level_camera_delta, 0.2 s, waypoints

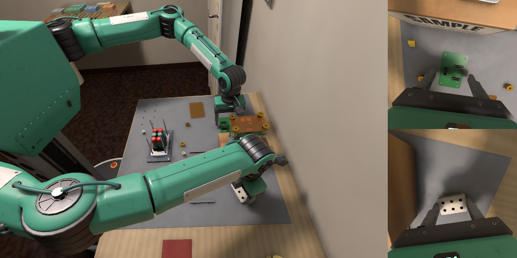R 118 577 239, 1 100 0, 38 -1 -93, 65. L 105 563 528, 1 100 0, -100 1 -3, 80. Base. Camera 592, -5 75 66, 100 7 0

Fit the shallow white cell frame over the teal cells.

R499500500500500500490 L500500500 B500500500
